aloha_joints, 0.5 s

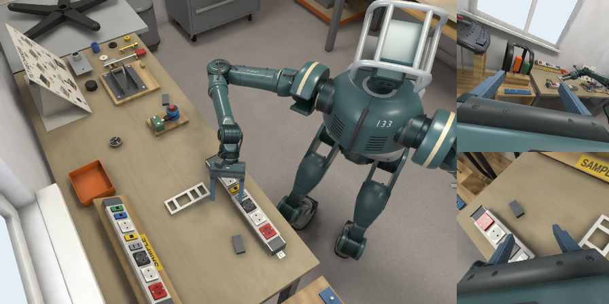R joints 76 78 -78 123 -107 51 21, 481 -266 850, 58 31 -75, 47 -88 -1, 78. L joints -7 48 61 109 -58 83 -29, 351 438 1037, 71 -70 -7, -69 -71 15, 110. Torso joints 247. Base. Camera 993 108 1893, -51 -36 -78, -56 83 -2
[-0.125, 0.840, 1.070, 1.898, -1.014, 1.451, -0.515, 1.00, 1.334, 1.359, -1.365, 2.141, -1.861, 0.890, 0.375, 0.71, 0.247, 0.000, 0.000, 0.000]

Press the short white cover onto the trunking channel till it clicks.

[-0.125, 0.840, 1.070, 1.898, -1.014, 1.451, -0.515, 1.00, 1.289, 1.399, -1.355, 2.164, -2.164, 0.970, 0.819, 0.71, 0.247, 0.000, 0.000, 0.001]
